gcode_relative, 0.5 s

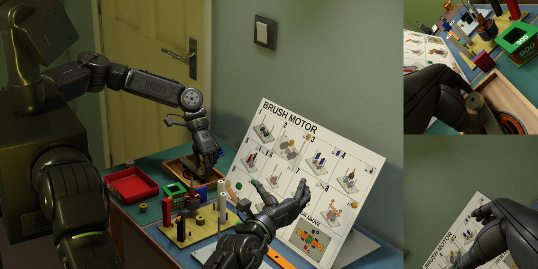R 505 -220 250, 43 89 16, 90 -43 1, 81, tips 13 -10 103, 18 89 104, 3 90 105, -11 90 102, -24 88 86. L 537 209 52, -1 2 -100, -6 100 2, 22, tips 12 -15 104, 13 -63 105, 6 -37 62, -8 -34 55, -18 -33 50. Base. Camera -98 -1059 884, 40 80 -45, 90 -45 0

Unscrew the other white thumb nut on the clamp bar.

T1 G91 G1 X-0.1 Y-0.3 Z0.0
T2 G91 G1 X0.4 Y-0.7 Z0.5 A-0.5 B-0.2 C-4.7 S22.2
